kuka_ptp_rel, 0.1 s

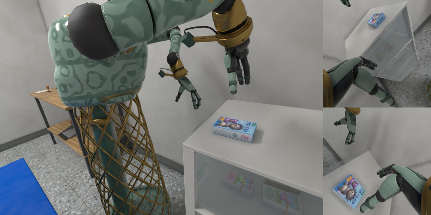R joints 138 97 55 113 -81 -67 -32, 360 -325 348, 12 -12 -98, 71 71 0, 81, tips 12 -9 104, 18 87 105, 4 88 105. L joints 100 3 57 115 53 50 -94, 298 -53 214, -12 12 -98, -69 70 17, 81, tips 13 10 103, 18 -89 104, 3 -90 105. Torso joints 721. Camera 139 -664 446, 7 93 -36, 99 -11 -9

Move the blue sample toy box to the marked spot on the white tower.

END
